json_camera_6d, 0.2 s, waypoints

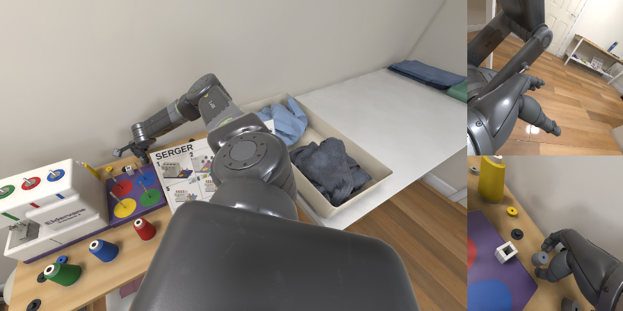R -408 10 835, -1 65 76, -77 -49 41, 44, tips 15 17 125, 23 76 125, 6 76 125, -10 40 66, -21 39 60. L -8 896 386, 65 76 -3, -69 56 -46, 96, tips 15 12 123, 21 -106 124, 4 -106 125, -13 -107 122, -28 -104 102. Base. Head -77 49. Camera 1432, 1 -66 -75
{"right": {"position": [-0.408, 0.010, 0.835], "rotation": [-0.635, 0.580, -0.510, -0.772, -0.486, 0.410], "gripper": 0.044, "thumb": [0.015, 0.017, 0.125], "index": [0.023, 0.076, 0.125], "middle": [0.006, 0.076, 0.125], "ring": [-0.010, 0.040, 0.066], "little": [-0.021, 0.039, 0.060]}, "left": {"position": [-0.008, 0.896, 0.386], "rotation": [0.332, -0.323, -0.886, -0.685, 0.563, -0.462], "gripper": 0.096, "thumb": [0.015, 0.012, 0.123], "index": [0.021, -0.106, 0.124], "middle": [0.004, -0.106, 0.125], "ring": [-0.013, -0.107, 0.122], "little": [-0.028, -0.104, 0.102]}, "base": [0.000, 0.000, 0.000], "head": [-1.348, 0.851]}

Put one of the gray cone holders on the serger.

{"right": {"position": [-0.408, 0.011, 0.835], "rotation": [-0.636, 0.580, -0.509, -0.771, -0.487, 0.409], "gripper": 0.045, "thumb": [0.015, 0.017, 0.125], "index": [0.023, 0.076, 0.125], "middle": [0.006, 0.076, 0.125], "ring": [-0.010, 0.040, 0.067], "little": [-0.021, 0.039, 0.060]}, "left": {"position": [-0.007, 0.896, 0.386], "rotation": [0.331, -0.323, -0.887, -0.685, 0.564, -0.461], "gripper": 0.096, "thumb": [0.015, 0.012, 0.123], "index": [0.021, -0.106, 0.124], "middle": [0.004, -0.106, 0.125], "ring": [-0.013, -0.107, 0.122], "little": [-0.028, -0.104, 0.102]}, "base": [0.000, 0.000, 0.000], "head": [-1.346, 0.849]}
